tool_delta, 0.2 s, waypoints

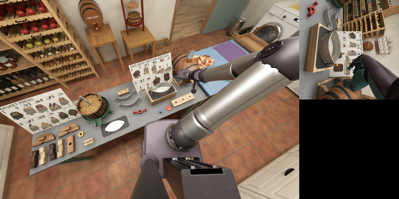R 248 640 511, 17 85 51, -95 0 31, 20, tips 15 21 124, 15 70 125, 6 43 74, -10 40 66, -21 39 59. Base. Camera 912, 0 89 45, 100 0 0

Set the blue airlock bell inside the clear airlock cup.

R565512498494500490497t500501500i500500500m500501500r500500500l500501500 B500500500
